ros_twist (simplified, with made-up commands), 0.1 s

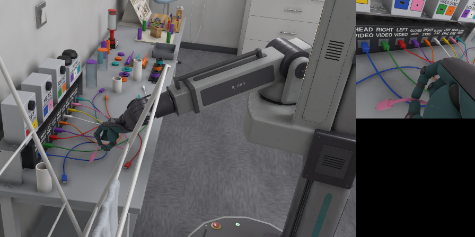R 583 286 78, 21 26 -94, 79 -61 1, 0, tips 19 39 104, 23 54 103, 7 33 70, -8 29 64, -17 31 56. Base. Camera 51 1366 874, 22 -85 -48, -95 -30 10

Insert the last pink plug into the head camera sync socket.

twist: {linear: {x: -0.041, y: 0.049, z: -0.023}, angular: {x: -0.04, y: -0.01, z: 0.71}}
gripper: {position: 0.000}
thumb: {thumb_x: 0.000, thumb_y: 0.000, thumb_z: 0.000}
index: {index_x: 0.000, index_y: 0.000, index_z: 0.000}
middle: {middle_x: 0.000, middle_y: 0.000, middle_z: 0.000}
ring: {ring_x: 0.000, ring_y: 0.000, ring_z: 0.000}
little: {little_x: 0.000, little_y: 0.000, little_z: 0.000}
cmd_vel: {linear: {x: 0.000, y: 0.000}, angular: {z: 0.00}}
